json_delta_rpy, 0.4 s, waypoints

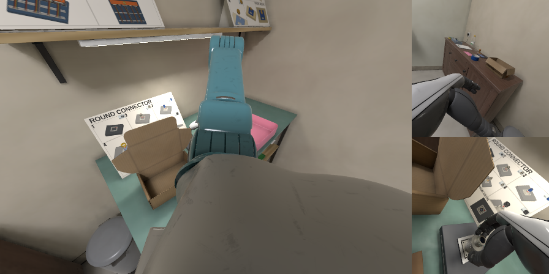R 184 -679 61, 1 -1 -100, 98 -21 1, 37, tips 15 20 124, 24 73 125, 6 72 125. L 415 194 146, 38 -77 -52, -86 -50 11, 96, tips 15 12 123, 21 -106 124, 4 -106 125. Base. Head -86 39. Camera 86 -85 564, 6 -77 -63, -100 -8 0

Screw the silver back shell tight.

{"right": {"position": {"x": 0.8, "y": 1.6, "z": -1.5}, "rotation": {"roll": 0.2, "pitch": 0.1, "yaw": 49.0}, "thumb": {"thumb_x": 0.1, "thumb_y": -0.3, "thumb_z": 0.0}, "index": {"index_x": -0.4, "index_y": 0.3, "index_z": 0.1}, "middle": {"middle_x": 1.0, "middle_y": 1.1, "middle_z": 0.0}}, "left": {"position": {"x": -0.4, "y": -0.3, "z": -0.4}}, "base": {"forward": -0.1, "left": 0.0, "turn_left": 0.0}, "head": {"pan": 0.2, "tilt": 0.0}}
